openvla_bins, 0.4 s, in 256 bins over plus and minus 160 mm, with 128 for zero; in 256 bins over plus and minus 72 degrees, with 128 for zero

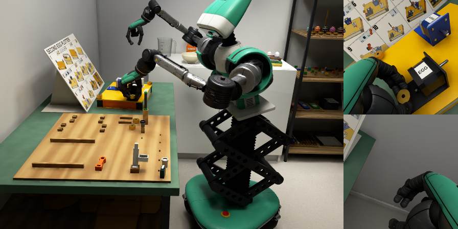R -203 -402 1814, -3 93 38, -98 -10 16, 26, tips 15 26 124, 24 68 125, 7 67 125, -10 40 66, -22 39 59. L -170 -82 1407, 2 85 52, 97 12 -23, 18, tips 16 -30 124, 23 -63 124, 6 -62 124, -10 -41 58, -21 -41 52. Base. Camera 1378, 3 -92 -38

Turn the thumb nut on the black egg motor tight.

128 128 128 128 128 128 70 128 128 128 128 128 128 128 128 128 128 128 128 128 128 128 128 127 128 128 120 124 49 130 138 130 128 127 129 128 124 129 128 128 128 128 128 128 128 128 128
